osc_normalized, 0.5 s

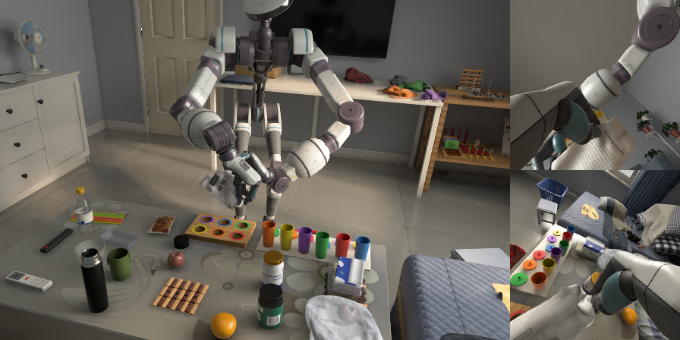R 926 -115 300, -12 -11 -99, 48 86 -15, 0, tips 17 48 153, 26 65 155, 9 55 82. L 758 -169 344, 57 -82 -6, 4 10 -99, 0, tips 19 -47 154, 25 -65 155, 9 -56 79. Camera 2145 -167 967, -91 7 -41, 6 100 3

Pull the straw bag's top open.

[-0.055, -0.032, -0.085, -0.013, 0.023, 0.004, 0.54, -0.003, -0.137, 0.014, -0.020, 0.141, 0.006, 0.000, 0.003, 0.038, -0.031, -0.020, 0.025, -0.346, 0.464, 0.000, 1.00, 0.000, 0.000, 0.000, 0.000, 0.000, 0.000, 0.000, 0.000, 0.000]
